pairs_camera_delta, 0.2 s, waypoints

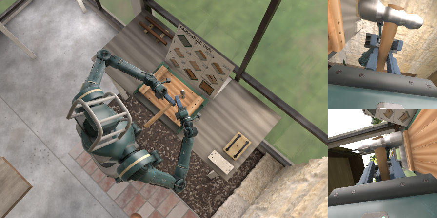R 76 -57 1640, -35 -89 29, 6 28 96, 40. L 54 -34 1635, 68 68 -28, -9 -31 -95, 22. Base. Camera 1744, -6 -28 -96

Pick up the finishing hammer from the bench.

R: position x=+9 y=+22 z=-7 rotation rx=+0.1 ry=+0.9 rz=-0.3 | L: position x=-1 y=-1 z=-1 rotation rx=+0.0 ry=+0.5 rz=-0.1 grip=-21
